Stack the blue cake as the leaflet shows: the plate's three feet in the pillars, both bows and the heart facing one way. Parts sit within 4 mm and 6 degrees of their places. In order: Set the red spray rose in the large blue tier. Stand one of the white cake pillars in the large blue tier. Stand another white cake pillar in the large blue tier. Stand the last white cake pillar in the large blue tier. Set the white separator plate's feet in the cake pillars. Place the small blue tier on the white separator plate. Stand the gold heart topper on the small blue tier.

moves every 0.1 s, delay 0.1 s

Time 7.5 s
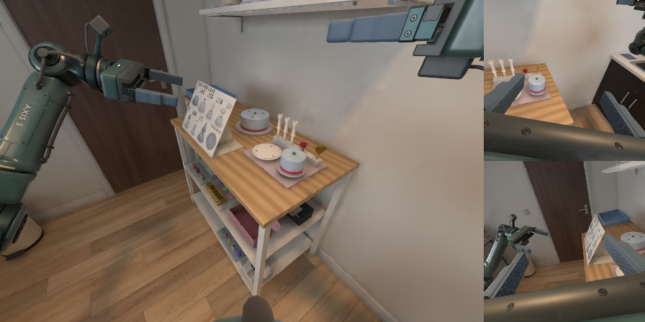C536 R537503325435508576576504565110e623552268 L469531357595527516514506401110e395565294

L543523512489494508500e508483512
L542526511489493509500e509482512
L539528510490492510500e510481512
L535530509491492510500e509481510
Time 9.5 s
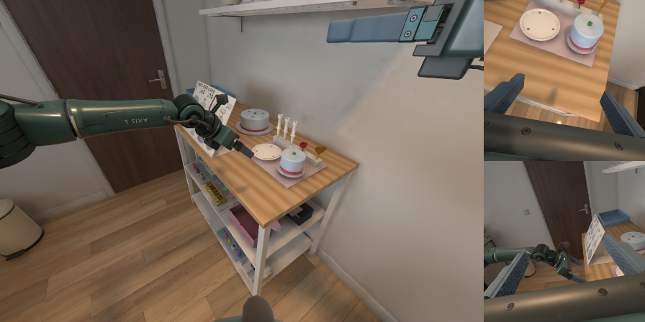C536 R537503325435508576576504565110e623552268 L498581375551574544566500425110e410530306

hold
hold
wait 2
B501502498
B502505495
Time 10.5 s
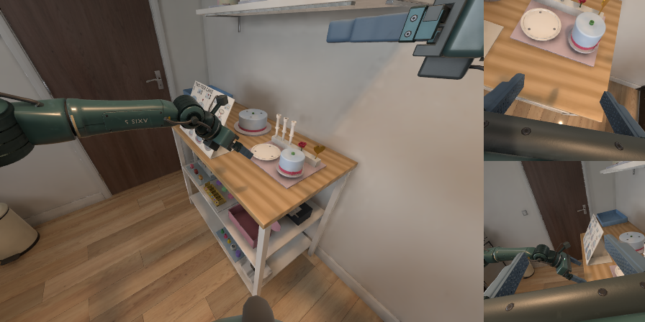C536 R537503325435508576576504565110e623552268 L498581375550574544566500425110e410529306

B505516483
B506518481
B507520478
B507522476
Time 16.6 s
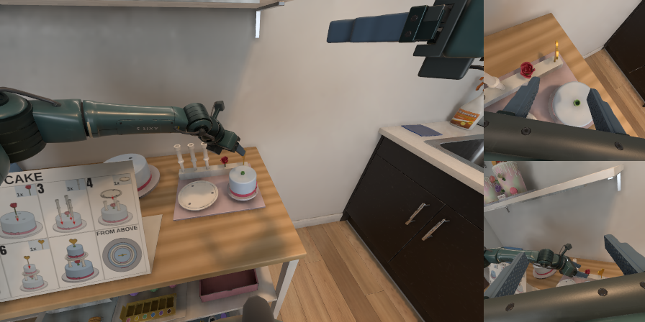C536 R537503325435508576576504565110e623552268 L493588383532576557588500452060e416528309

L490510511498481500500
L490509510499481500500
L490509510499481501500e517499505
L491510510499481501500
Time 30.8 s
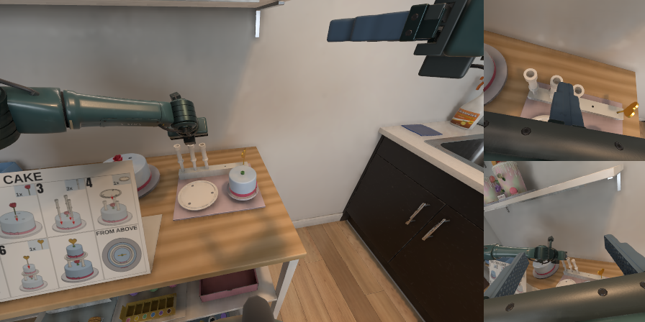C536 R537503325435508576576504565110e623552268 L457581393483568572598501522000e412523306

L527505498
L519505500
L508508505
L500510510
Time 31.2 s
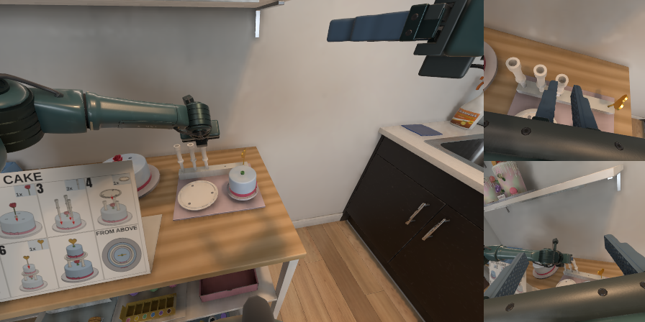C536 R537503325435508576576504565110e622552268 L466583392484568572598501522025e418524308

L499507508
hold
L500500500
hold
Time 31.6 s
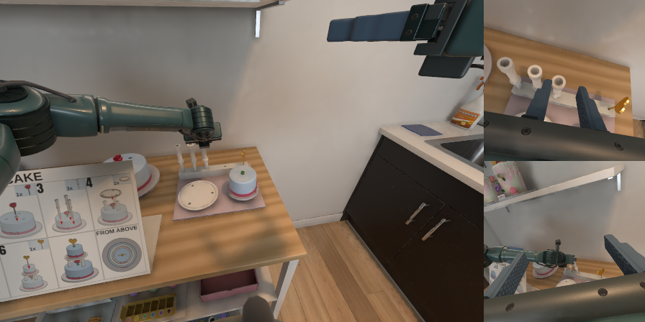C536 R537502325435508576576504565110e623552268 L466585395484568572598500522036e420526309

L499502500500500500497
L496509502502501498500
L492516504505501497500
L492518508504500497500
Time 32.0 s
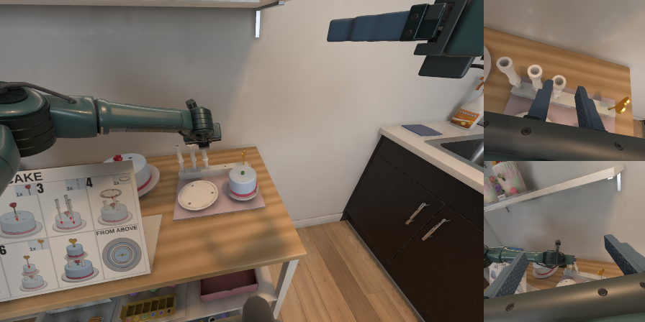C536 R537502325435508576576504565110e622552268 L465588396485566573598498521033e417528309

L495515511502500498500e503509503
L497513514e508507504
L497512514
L498508509
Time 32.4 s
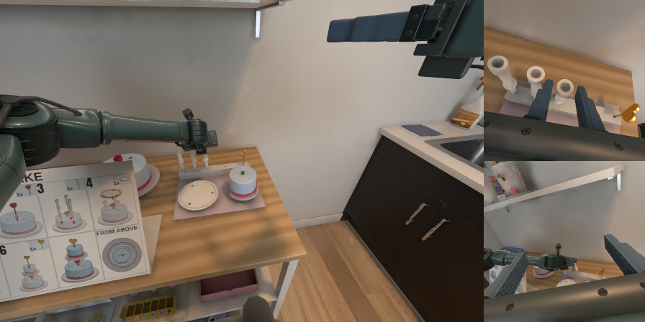C536 R537503325435508576576504565110e623552268 L463594400487564575598495521033e419531310

hold
L500500500
L500500500500500500467
hold
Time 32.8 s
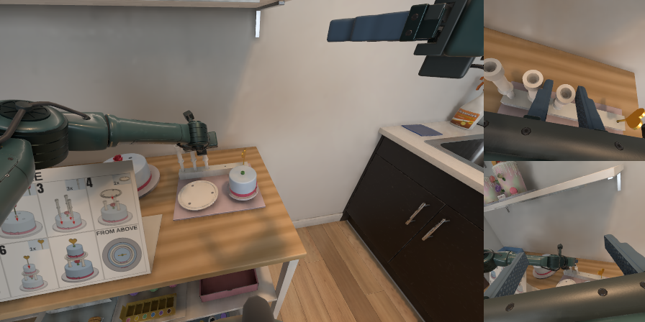C536 R537502325435508576576504565110e623552268 L463596402487564575598495521033e420533311

hold
hold
hold
L500500501
hold
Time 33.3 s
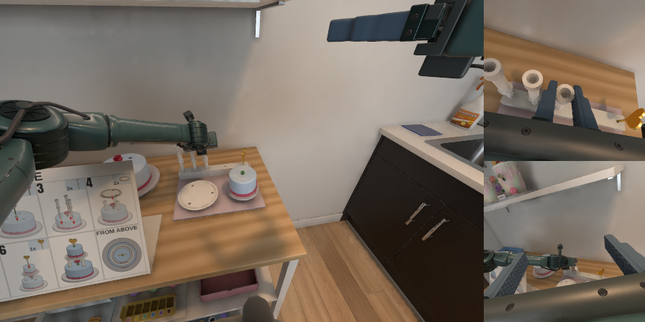C536 R537502325435508576576504565110e623552268 L463596402487564575598495521022e420533311

hold
L500500500
L500498500
L499489499
L499478499
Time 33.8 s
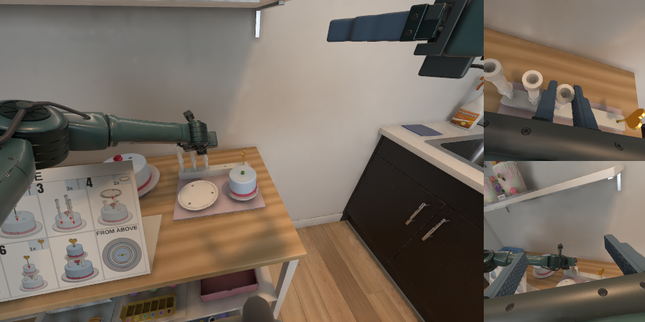C536 R537503325435508576576504565110e623552268 L463595402487565575598495521022e420533311

L499476499
L498480501
L493486509
L487489519
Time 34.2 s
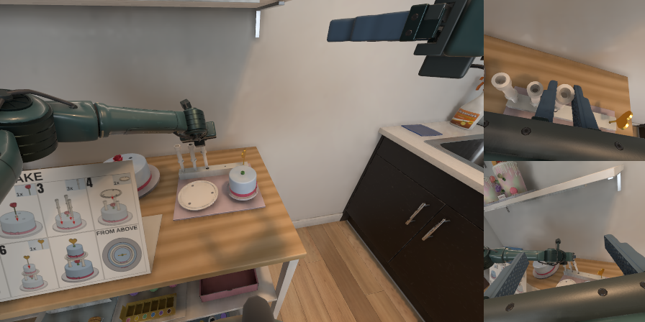C536 R537502325435508576576504565110e623552268 L461585404487565575598495521022e418528310

L480492529500499501500
L473491536499498501500
L467490538499498501500
L464490535499498501500
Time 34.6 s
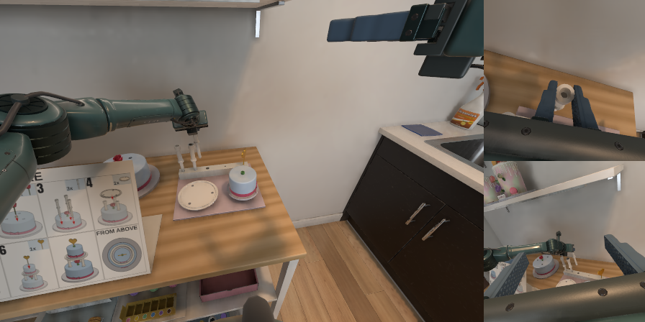C536 R537503325435508576576504565110e623552268 L450581418485565574597497523022e424532312

L463490528499498501500
L464489522500498501500
L462489514500498501500
L459489505499498501500
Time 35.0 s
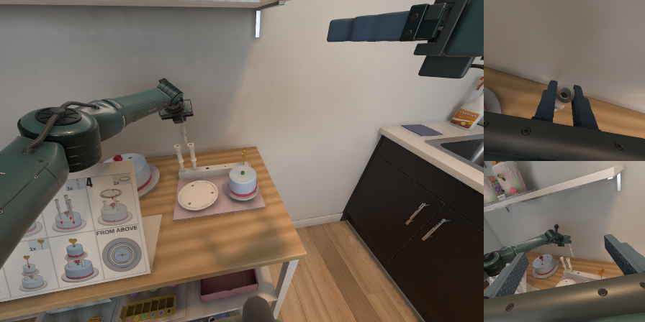C536 R537503325435508576576504565110e623552268 L435577428482566573597498526022e431537314

L459488496499498500500
L463488485499498500500
L466489477499498501500
L467489468499498501500
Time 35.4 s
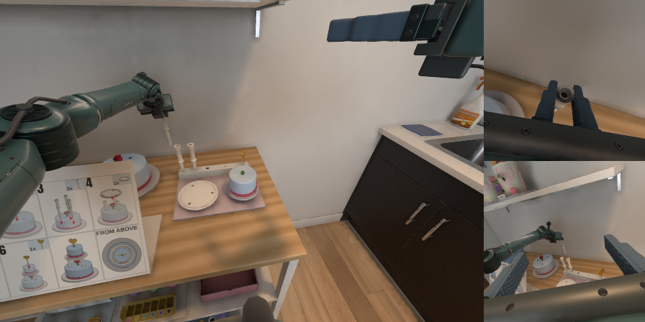C536 R537503325435508576576504565110e623552268 L420572424480567571596499528022e422534311

L469490462499498500500e447478471
L473491460499498500500
L478493463
L485496473499499500500
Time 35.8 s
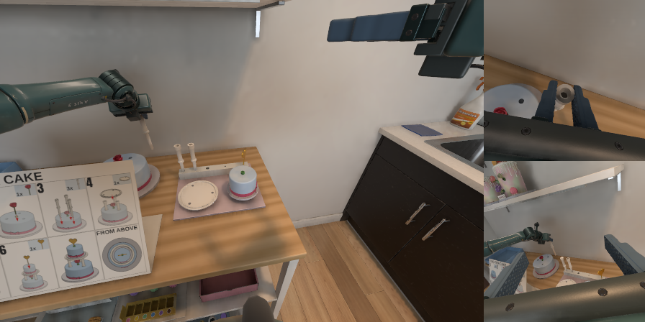C536 R537502325435508576576504565110e623552268 L406568407477567570595500531022e396525297

L490498484
L496499494
L499500498
hold
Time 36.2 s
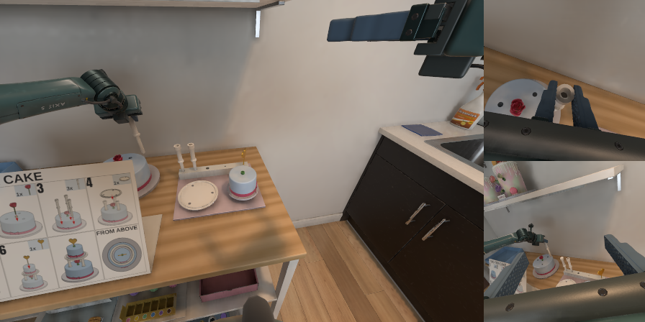C536 R537502325435508576576504565110e623552268 L404568402477568570595500532022e392525293

hold
L489502503
L477505505499500501500
L467508506
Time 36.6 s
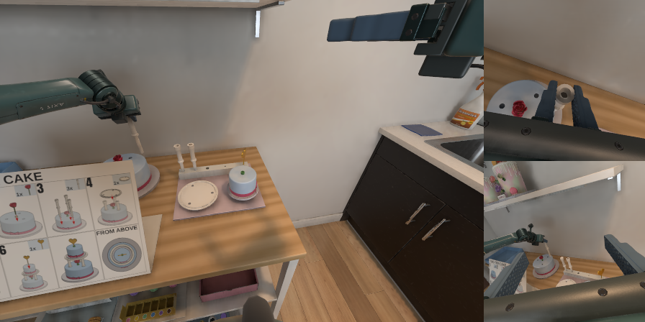C536 R537502325435508576576504565110e622552268 L400568403476568569595501532022e391525293

L465508507
L471507505
L481507503500500500500
L491509502
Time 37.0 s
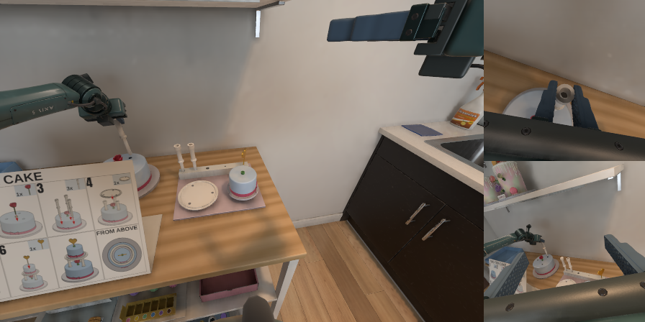C536 R537502325435508576576504565110e623552268 L387572406476569569595501531022e390529293

L497511501
L500513500
L500516500
L500522500
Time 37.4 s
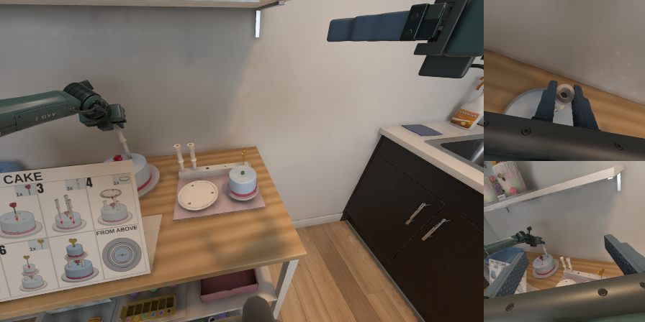C536 R537502325435508576576504565110e623552268 L386577406476569569595501532022e390531294

L500527500
L500530500
L500530500e503509504
L500525500
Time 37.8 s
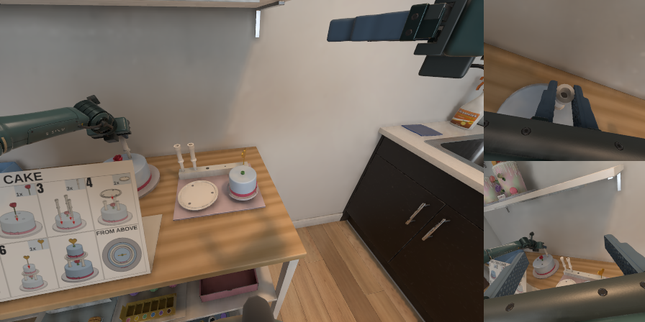C536 R537502325435508576576504565110e623552268 L386590406476569569595501532022e391536295

L500519500
L500510500
hold
L500500500
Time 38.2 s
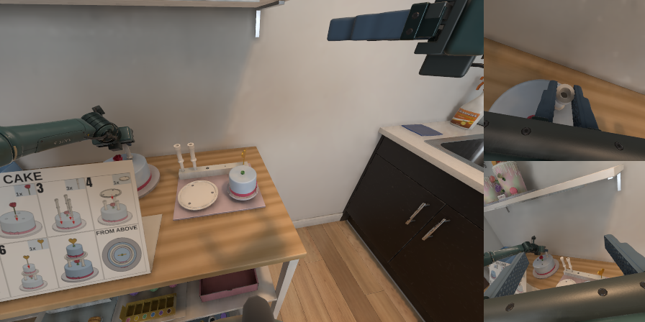C536 R537502325435508576576504565110e623552269 L386595406476569569595501532022e392538295

hold
L500500500499500500512
hold
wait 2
L500499499
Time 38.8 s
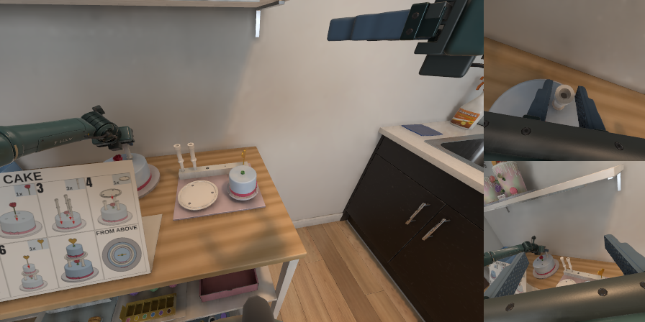C536 R537502325435508576576504565110e623552269 L386595406476569568595501532034e392538296

L503493493
L506486487
L510486487
L516490490500501500503
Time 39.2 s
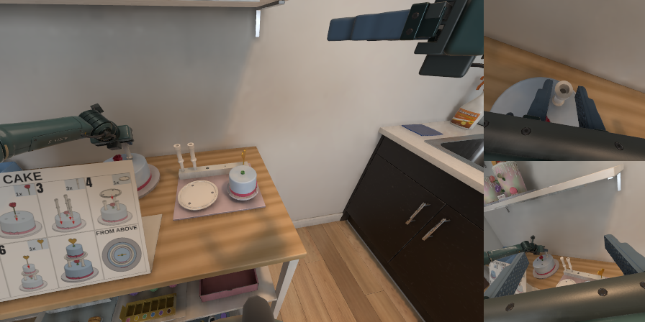C536 R537502325435508576576504565110e623552269 L388591402476569568595502532034e388535292

L530493493499502500500
L544494493497503499500
L553493493496504499500e510489508
L556493493496504499500e514488511
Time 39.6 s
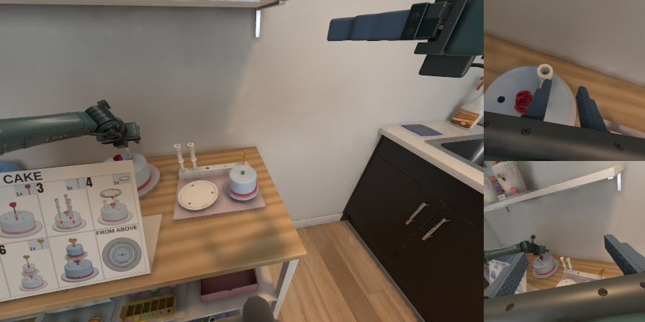C536 R537502325435508576576504565110e623552269 L400588399478570568596502529037e389533292

L557493493496504499500e516489512
L556493492495504498500e517491512
L556491492495505498500e519491513
L555491492496505499500e521492514
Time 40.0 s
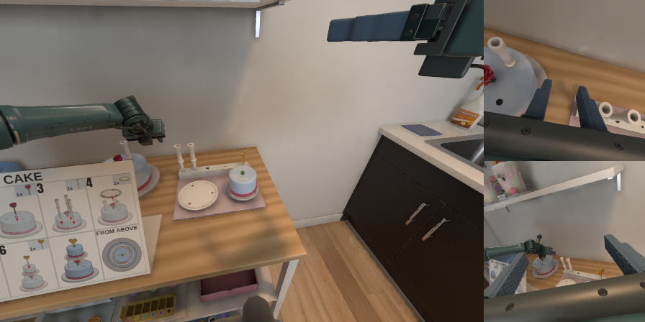C536 R537502325435508576576504565110e623552268 L427585395484575564597502522037e397527298

L554492492496504499500e523492514
L550494493496504499500e523493513
L539497496e520497511
L525500500e515499508
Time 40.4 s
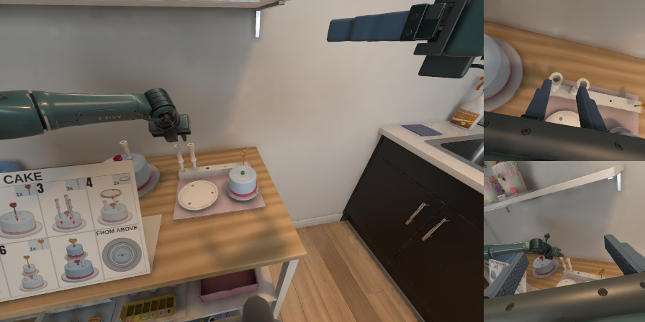C536 R537503325435508576576504565110e623552268 L447582392488579560599502517037e405525302

L510506504e510502506
L501510508
L499509506
hold
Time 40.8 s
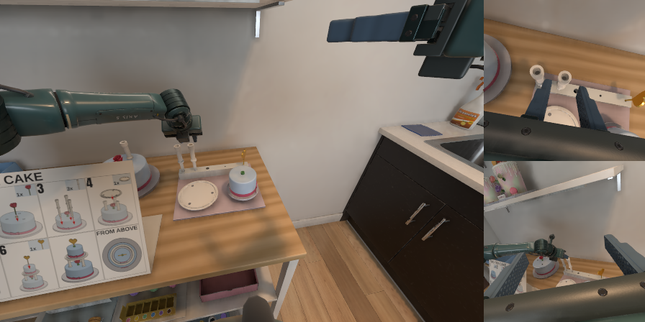C536 R537503325435508576576504565110e623552268 L453585394489579560599502516037e410526306

hold
hold
L498508504500500499500
L497516509
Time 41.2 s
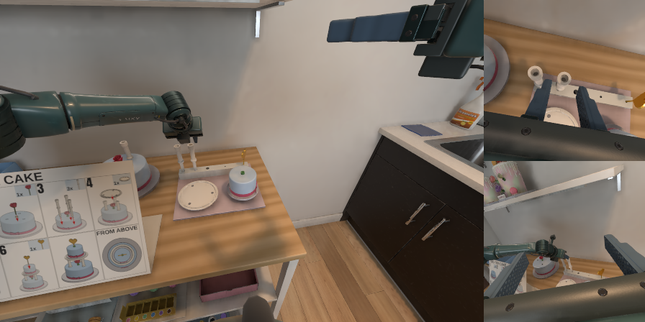C536 R537503325435508576576504565110e623552268 L453585394489579560599502516037e410527306

L497521513
L498520515
L498518513
L499513509
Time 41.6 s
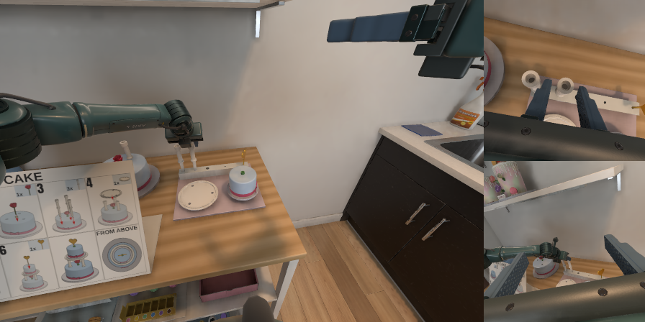C536 R537503325435508576576504565110e623552268 L452593399490579560599501516037e413531308

L499507505
hold
L500500501
L500500501500500499463
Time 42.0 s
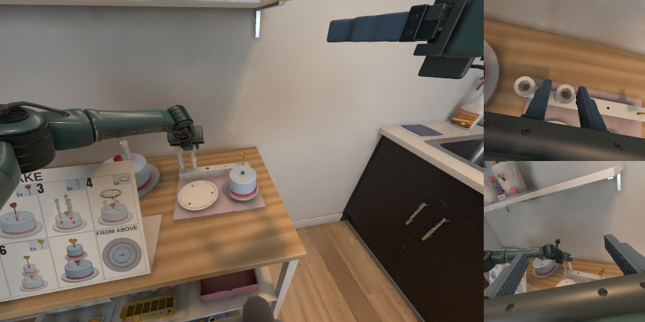C536 R537503325435508576576504565110e623552268 L452596401490579560599501516037e415534309

hold
hold
hold
hold
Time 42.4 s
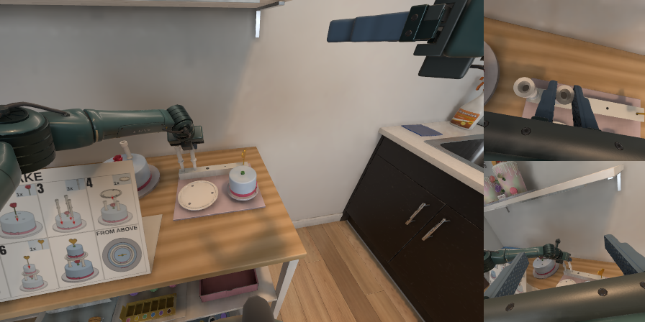C536 R537503325435508576576504565110e623552268 L452596402490579560599500516022e415534309

hold
L500489500
L500478500
L500475499
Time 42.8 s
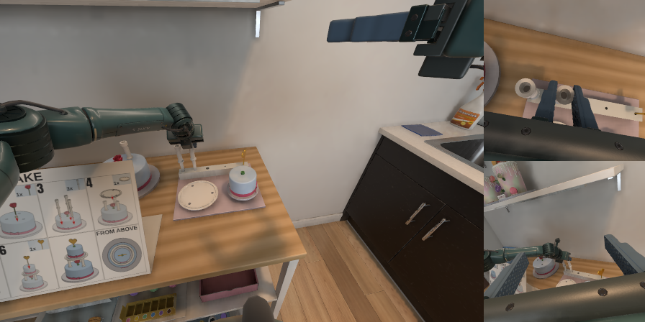C536 R537503325435508576576504565110e623552268 L452593402490579560599500516021e414533309

L499480497
L496484490
L492486480
L485486469e470485481
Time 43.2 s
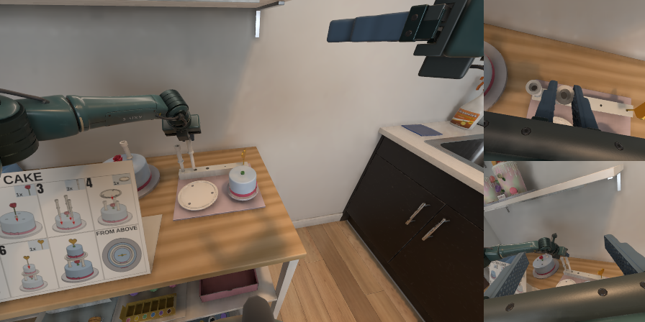C536 R537503325435508576576504565110e623552268 L451585399490579560599500516021e412529307

L480485461e464484475
L476485458
L472486459
L466488463
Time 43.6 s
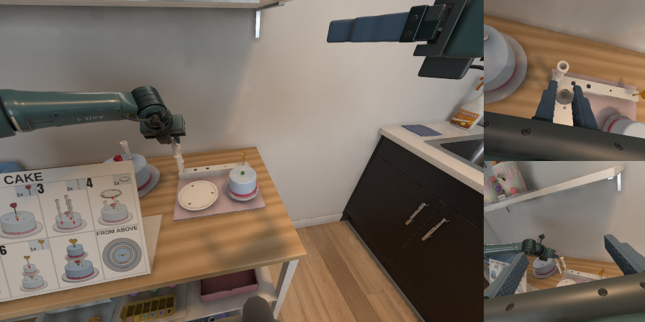C536 R537503325435508576576504565110e623552268 L440578380490579560599500516021e393523294

L462489468
L460490479499499501500
L459491491
L458493505e487503482
